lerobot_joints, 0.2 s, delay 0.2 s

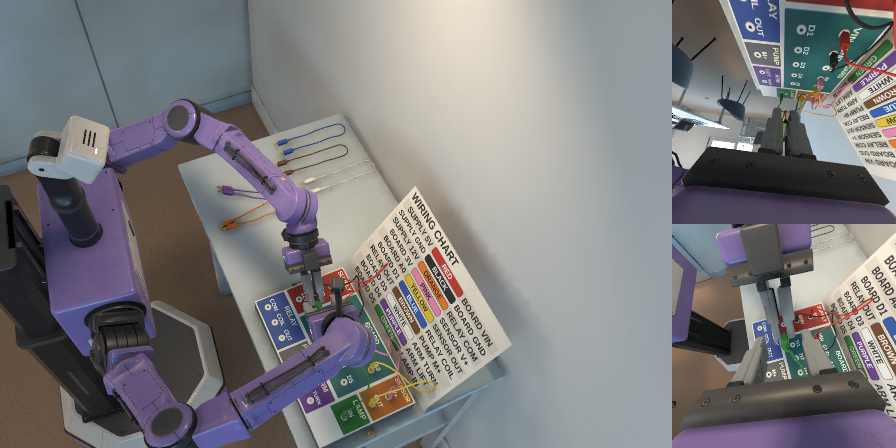R joints 157 60 32 89 12 -101 135, 483 -286 222, 0 71 -71, 100 0 0, 48. L joints 121 -6 74 64 -15 -58 -19, 483 -251 193, 0 -70 -71, 100 0 0, 10. Torso joints 555. Base. Camera 256 -811 1454, 22 49 -84, 95 -32 6
{"right_j1.pos": 156.7, "right_j2.pos": 60.2, "right_j3.pos": 32.0, "right_j4.pos": 89.1, "right_j5.pos": 11.8, "right_j6.pos": -100.8, "right_j7.pos": 135.1, "right_grip.pos": 51, "left_j1.pos": 121.5, "left_j2.pos": -5.9, "left_j3.pos": 74.1, "left_j4.pos": 63.6, "left_j5.pos": -14.8, "left_j6.pos": -57.5, "left_j7.pos": -19.3, "left_grip.pos": 11, "t1.pos": 554.6, "forward.pos": 0.0, "left.pos": 0.0, "turn_left.pos": 0.0}

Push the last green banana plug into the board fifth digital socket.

{"right_j1.pos": 156.1, "right_j2.pos": 61.0, "right_j3.pos": 31.4, "right_j4.pos": 91.3, "right_j5.pos": 9.8, "right_j6.pos": -97.8, "right_j7.pos": 133.4, "right_grip.pos": 9, "left_j1.pos": 121.5, "left_j2.pos": -5.9, "left_j3.pos": 74.1, "left_j4.pos": 63.6, "left_j5.pos": -14.8, "left_j6.pos": -57.5, "left_j7.pos": -19.3, "left_grip.pos": 0, "t1.pos": 554.6, "forward.pos": -0.1, "left.pos": 0.0, "turn_left.pos": 0.0}
